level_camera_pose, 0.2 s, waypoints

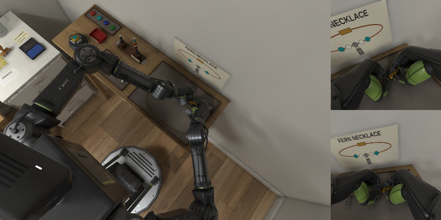R 122 873 314, -39 70 60, 84 -1 54, 0, tips 6 44 120, 17 60 126, 7 46 63, -10 43 56, -22 42 51. L 107 893 332, 27 93 -26, -67 -1 -74, 0, tips 15 -39 106, 19 -52 108, 7 -45 63, -10 -43 56, -22 -42 51. Base. Camera 1795, -1 95 30, 100 1 0
R530718329461570560584499554000t500500500i500500500m500500500r500500500l500500500 L527723333527593474433499426000t500500500i500500500m500500500r500500500l500500500 B500500500

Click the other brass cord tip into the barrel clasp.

R530719329461570560584500555000t516533480i509453470 L527723332527593474432499427000t506477483i505521481r500500501l501500500
